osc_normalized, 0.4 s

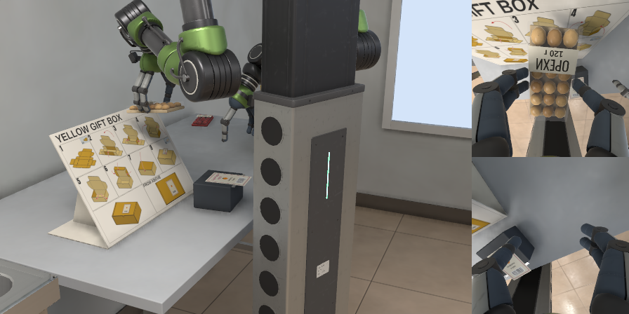R 290 -162 160, 14 0 -99, 0 -100 0, 93, tips 0 -56 145, 12 55 147, -12 55 146. L 299 131 297, 4 3 -100, 18 -98 -2, 65, tips 0 42 145, 12 -40 147, -12 -40 147. Base. Camera -926 973 632, 70 -64 -31, -68 -73 0

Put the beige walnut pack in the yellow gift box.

[-0.002, 0.000, 0.001, 0.000, 0.000, 0.000, -0.49, 0.000, 0.000, 0.000, 0.000, 0.000, 0.000, 0.000, 0.000, 0.000, -0.161, -0.123, -0.264, -0.026, 0.034, -0.034, 0.20, 0.000, 0.000, 0.000, 0.000, 0.000, 0.000, 0.000, 0.000, 0.000, 0.000, 0.000, 0.000]
